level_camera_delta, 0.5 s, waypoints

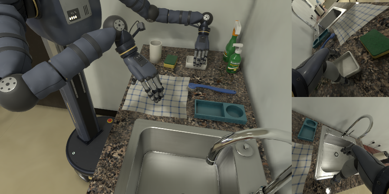R 2 450 503, 0 100 0, 80 0 -60, 96, tips 15 -12 123, 21 106 124, 4 106 125, -13 107 122, -28 104 102. L 294 636 971, 0 100 0, 23 0 97, 93, tips 15 8 124, 21 -100 126, 4 -101 125, -12 -102 122, -28 -101 104. Base. Camera 1589, 0 70 72, 100 0 0

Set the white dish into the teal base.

R500500499 L500510498500500500470t500488500i500507500m500510500r500510500l501507503 B500500500
